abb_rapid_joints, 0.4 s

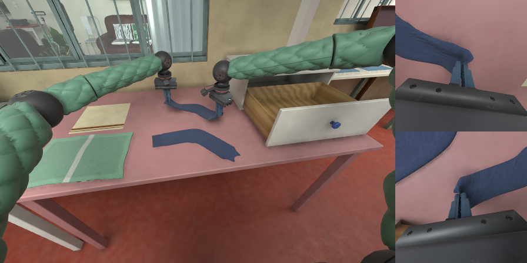R joints 113 43 -120 107 101 -72 121, 764 -212 56, 0 0 -100, 90 44 0, 3. L joints 86 21 -84 72 84 -93 44, 947 37 55, 0 0 -100, 12 99 0, 4. Torso joints 507. Base. Camera 150 -15 494, 74 -11 -66, -15 -99 0
T_ROB_R: MoveAbsJ [112.8,43.5,-120.3,106.8,101.4,-71.7,121.0], vmax, fine, tool0;
T_ROB_R: g_MoveTo 2.7;
T_ROB_L: MoveAbsJ [86.3,20.8,-83.7,71.8,84.4,-93.2,43.5], vmax, fine, tool0;
T_ROB_L: g_MoveTo 4.3;
Set_torso [506.8];
Set_base [0.0,0.0,0.0];

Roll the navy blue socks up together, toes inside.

T_ROB_R: MoveAbsJ [116.3,46.7,-119.5,115.0,101.5,-73.9,122.2], vmax, fine, tool0;
T_ROB_R: g_MoveTo 4.9;
T_ROB_L: MoveAbsJ [87.1,27.1,-82.5,86.4,86.5,-95.7,55.6], vmax, fine, tool0;
T_ROB_L: g_MoveTo 6.0;
Set_base [-0.1,-0.2,0.0];
